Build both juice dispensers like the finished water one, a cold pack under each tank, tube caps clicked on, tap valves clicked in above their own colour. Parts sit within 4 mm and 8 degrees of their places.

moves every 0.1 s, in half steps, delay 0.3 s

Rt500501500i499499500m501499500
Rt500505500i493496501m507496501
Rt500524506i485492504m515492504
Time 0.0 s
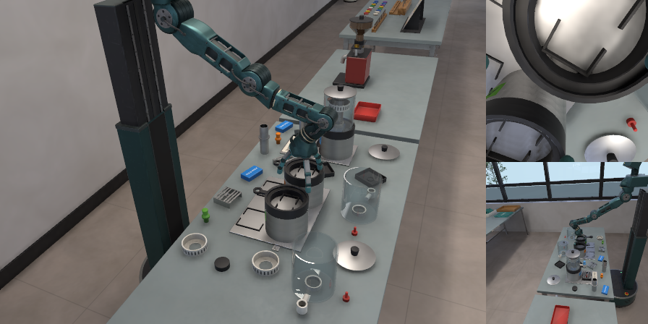C532 R544710558500600500592500460148t500416653i573542653m427542653e505627577

Rt500535507i485491503m515491503
Rt500535505i487492502m513492502
Rt500537498i490494500m510494500
Rt500537494i492495499m509495499
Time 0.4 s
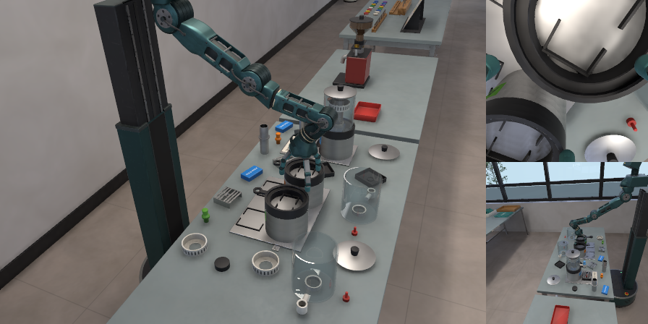C532 R544710558500600500592500460110t500445659i558533656m441534656e505627577

Rt500537489i493496498m507496498
Rt500539482i493496498m507496498
Rt500534482i494496498m507496498
Rm507496497
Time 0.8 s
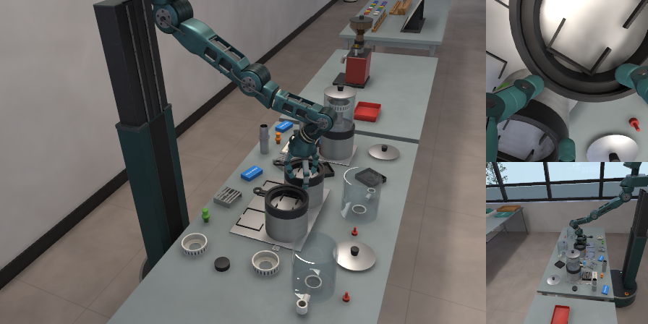C532 R542710557499600500592501460075t500473657i548528655m452528655e505627577

Rm504498499
Rm500500499
Rm499501500
hold
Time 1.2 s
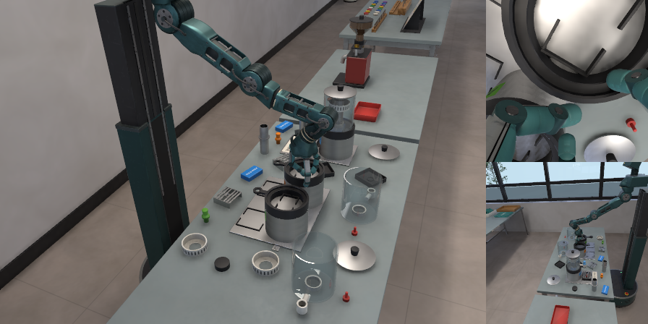C532 R544710558500600500592500460052t500507640i542524653m460523652e505627577

hold
R500502500
hold
hold
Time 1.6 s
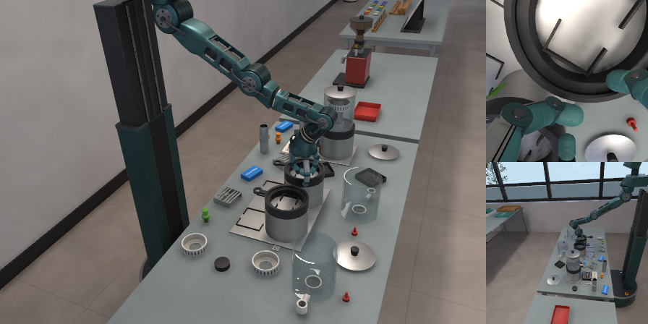C532 R543710558500600500592500460052t500507639i542524653m459524652e505627577

hold
R524496508498492492500
R548492519495484482500
R563490531493476477500
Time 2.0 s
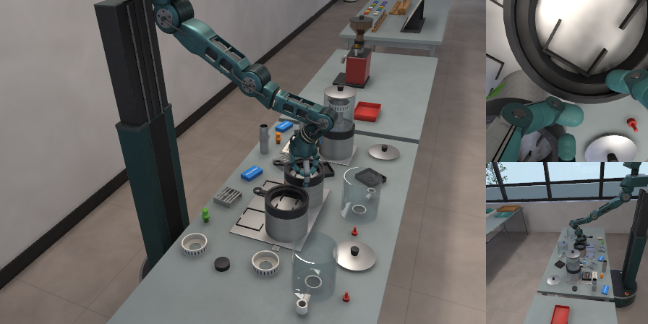C532 R543710558500600500592500460052t500507639i542524653m459524652e504628577

R562490543491472473500
R563488558489466470500
R555490573488460468500
R540490592491458469500
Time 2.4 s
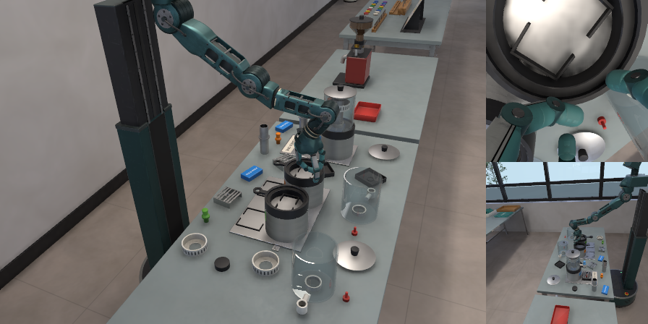C532 R557708565518598496596482477052t500507639i542524653m459524652e503632584

R522494605494456474500
R502502611496458479500
R485510608497460486500
R464520601500462491500
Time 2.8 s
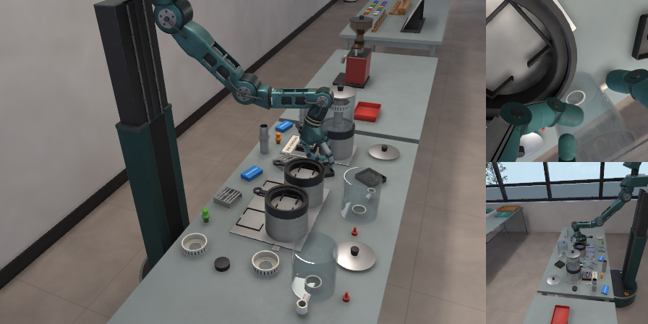C532 R564706581536593498593464504052t500507639i542524653m459524652e495644597

R448528592501464497500
R433536576501466502500
R423542564500470504500
R411546550501472506500
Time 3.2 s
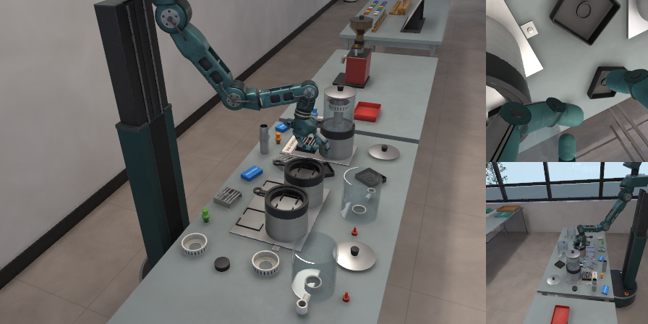C532 R558710603541591508586458529052t500507639i542524653m459524652e483654606

R404546537500474509500
R400544524498476510500
R396542517498478510500
R395540509496480511500
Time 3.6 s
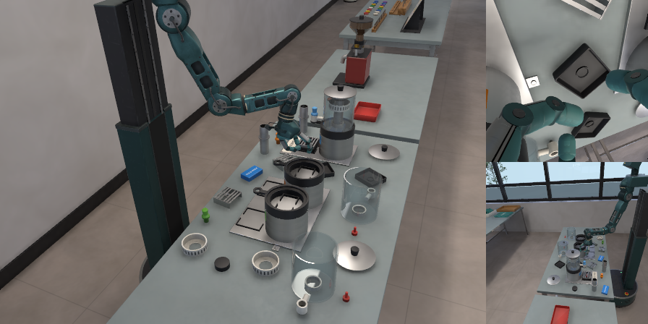C532 R540719614535592515580462546052t500507639i542524653m459524652e468660610

R394536504496482511500
R393532501496482511500
R392528499496480511500
R400526497496482509500
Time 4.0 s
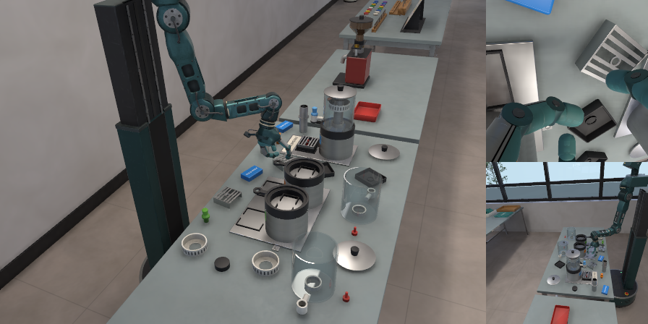C532 R519727616526595518575469558052t500507639i542524653m459524652e451664609

R415524496495484507500
R445530498497490504500
R475534499499494503500
R494526501
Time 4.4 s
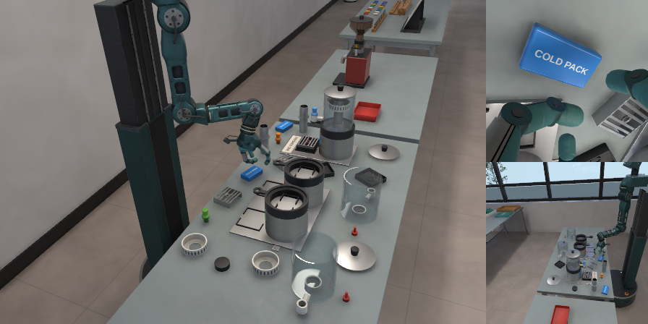C532 R498733616518597518568475568052t500507639i542524653m459524652e435665607

hold
hold
hold
hold
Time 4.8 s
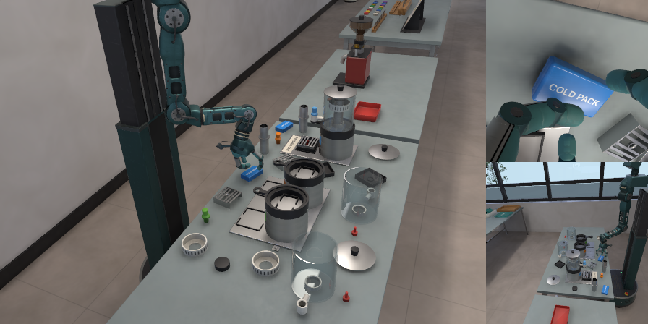C532 R495737616516597518567476570052t500507639i542524653m459524652e433665607

hold
hold
R503500501
hold
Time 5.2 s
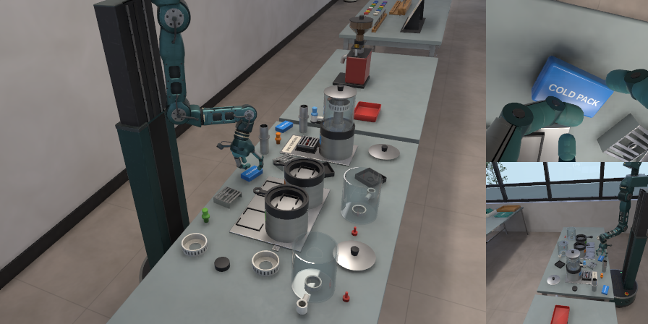C532 R495737616516597518567476570052t500507639i542524653m459524652e433665607

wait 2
Rt500516486
Rt500512489
Rt500507492
Rt500500497
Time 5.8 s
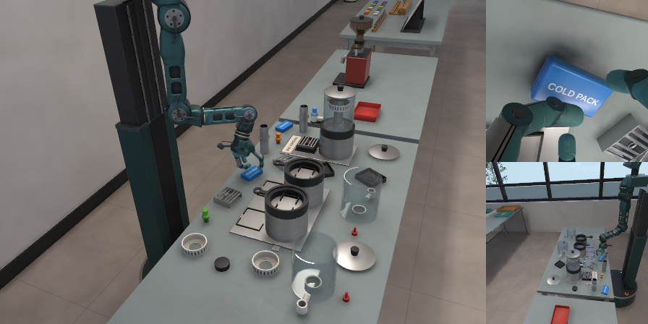C532 R495737616516597518567476570053t500508639i542524653m459524652e433665607

hold
hold
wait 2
Rt500500501
Rt500499502
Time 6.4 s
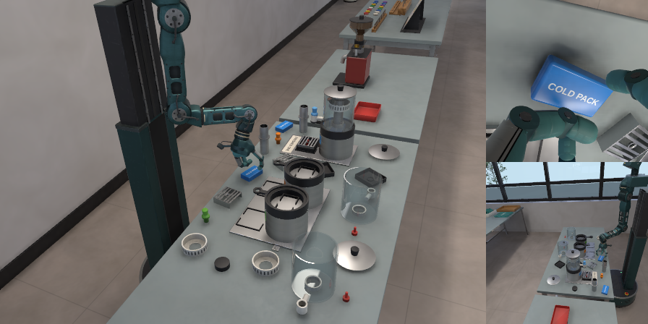C532 R495737616516597518567476570060t500519627i542524653m459524652e433665607

Rt500500501
Rt500500497
R500502500
R500514500
R502526499t500500499
R502532499
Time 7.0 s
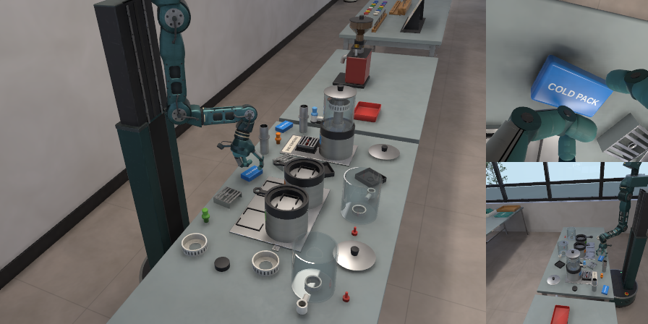C532 R495737616516597518567476570060t500519626i542524653m459524652e433665607

R500530500
R500526500
R500520500
Rt500500501
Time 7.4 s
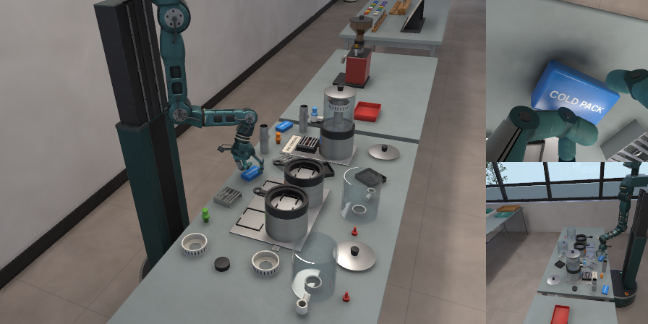C532 R495743616516597518567476570060t500519624i542524653m459524652e435665607

R499504498
Rt500500502
hold
Rt500500502i491495500m509495501
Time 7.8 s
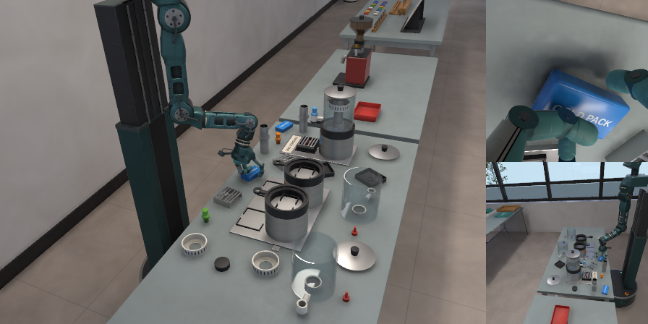C532 R495746616516597518567476570060t500519625i542524653m459524652e436665607

Ri485491500m514492501
hold
Rt500500498
Rt500500497i491495498m509495498
Ri487492496m514492496
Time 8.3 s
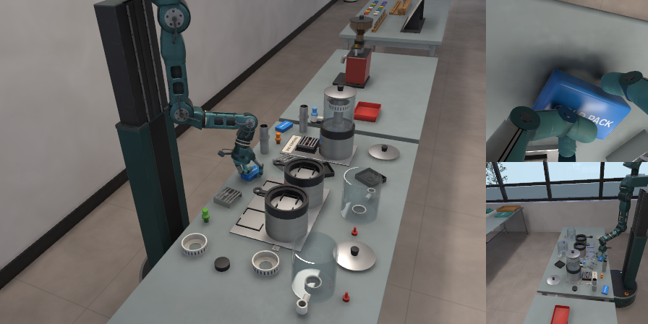C532 R495746616516597518567476570046t500519628i533519653m468519653e436665607

Ri483490494m517490494
Rt500500499i480488492m520488493
Ri479488492m521488492
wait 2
R500474500
R500448496
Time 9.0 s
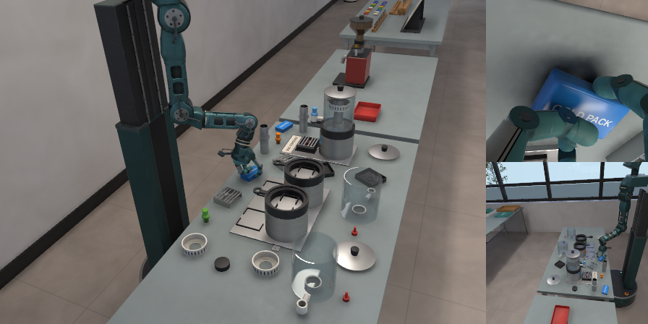C532 R495746616516597518567476570044t500519624i531518653m469518653e436665607

R501428470500496500500
R498422443500492500500
R496422426500490500500
R499426418499488498500
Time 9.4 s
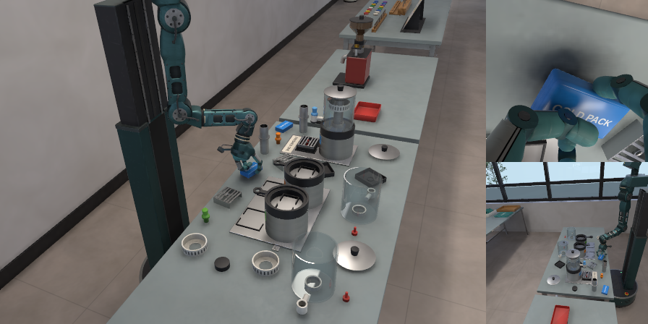C532 R495737614516597518566476571044t500519624i531518653m469518653e433665607

R501432414499488498500
R504434411500488500500
R510436410500486500500
R517438409497486499500
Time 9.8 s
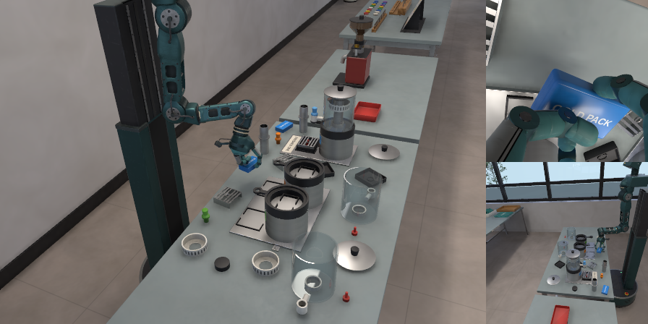C532 R494720595515597520560475576043t500519624i531518653m469518653e431664610

R525444409496488500500
R534448409497490499500
R543456409497490499500
R548462409497490499500
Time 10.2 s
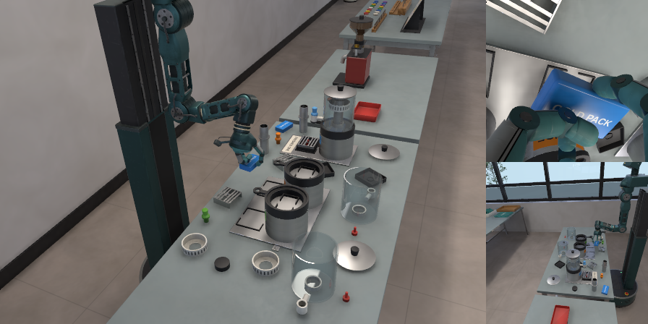C532 R497709579514597520553476581044t500519624i531518653m469518653e440665608

R554472408498490501500
R556480407498492501500
R559490408498494501500
R559498408500494500500
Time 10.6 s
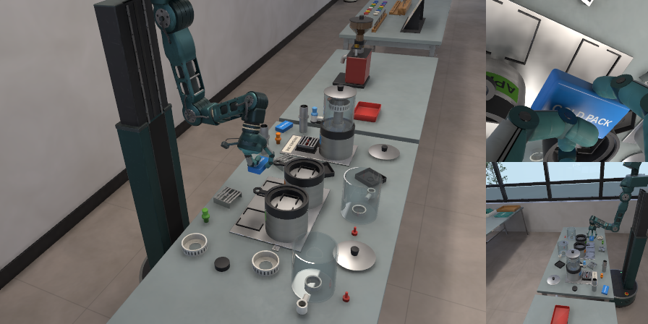C532 R508701558512597521546476585044t500519624i531518653m469518653e456663598

R556506407500494500500
R552516408500494500500
R544528424500496500500
R534538443500496500500
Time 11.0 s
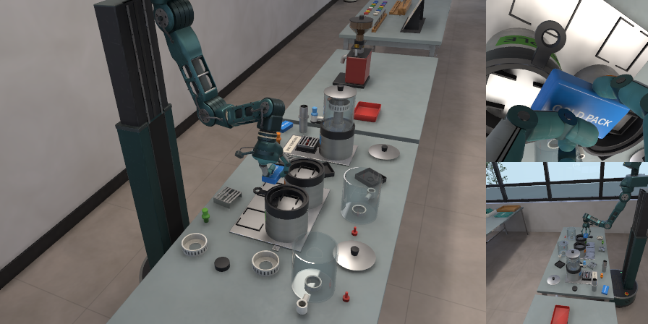C532 R518701541511597522543476587044t500519624i531518653m469518653e470656584

R518544469
R506540490
R499526503
hold
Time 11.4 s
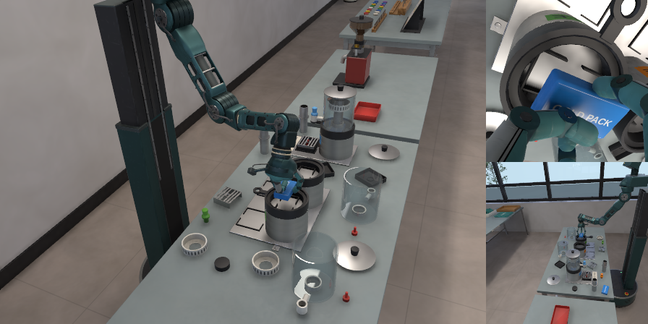C532 R525708528509597523541475588043t500519624i531518653m469518653e478649575

hold
hold
R500504500493500495500
R500506500486500489500
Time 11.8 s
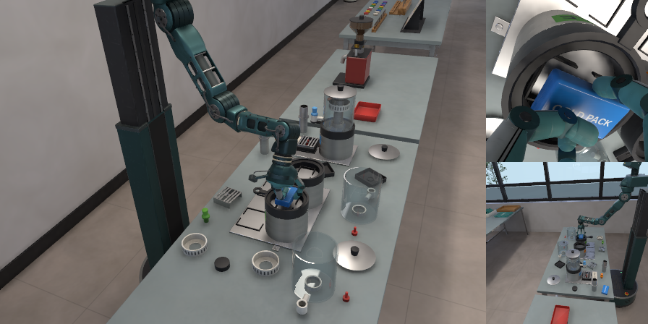C532 R525711528510597522541476588044t500519624i531518653m469518653e478649575

R498510501482500487500
R498508501482500487500
R498510501487500493500
R500510500
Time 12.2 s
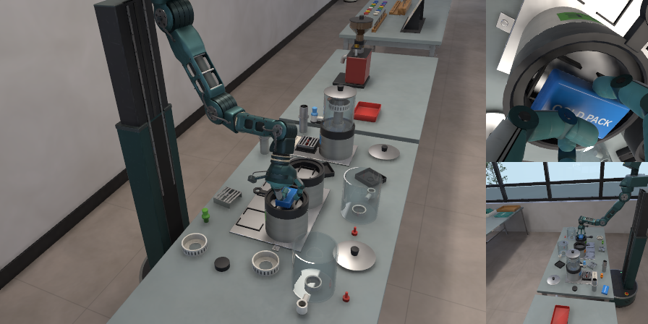C532 R526713528515598514539481590044t500519624i531518653m469518653e474653579

R501508497
R500506500
R498502505
R496502511503500501500
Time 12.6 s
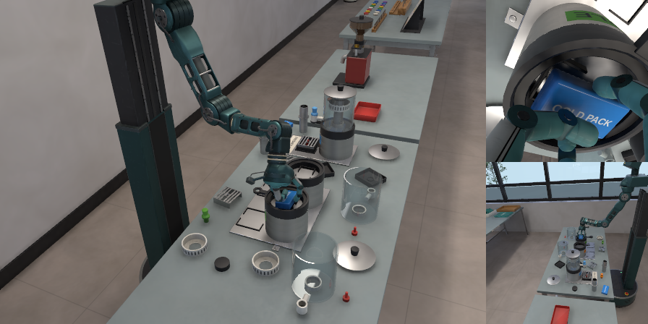C532 R525715528518598509539485591043t500519624i531518653m469518653e471655582

R498506505510500506500
R502514499517500512500
R504516494518500513500
R504514494513500509500
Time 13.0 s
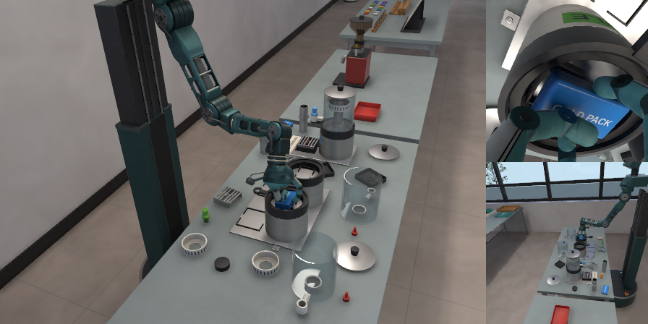C532 R525716529517598511539483590043t500519624i531518653m469518653e472654581

R502508495507500505500
hold
hold
R500500500
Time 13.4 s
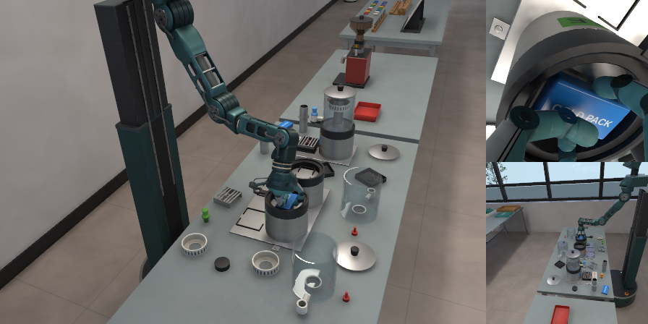C532 R526719528510597521540477588043t500519624i531518653m469518653e478649575

R502498499
R502484499
R500468500
R501462502
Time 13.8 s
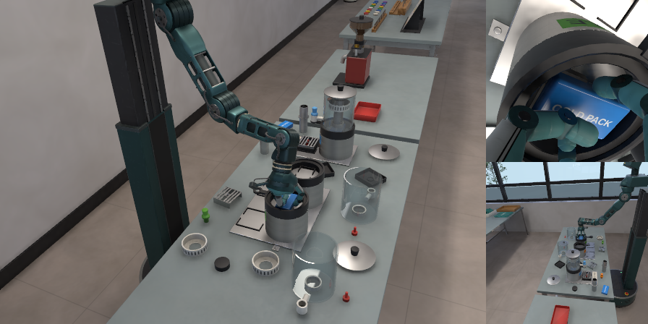C532 R525718528510597521541477588043t500519624i531518653m469518653e478649575

R499468503
R498482501
hold
hold
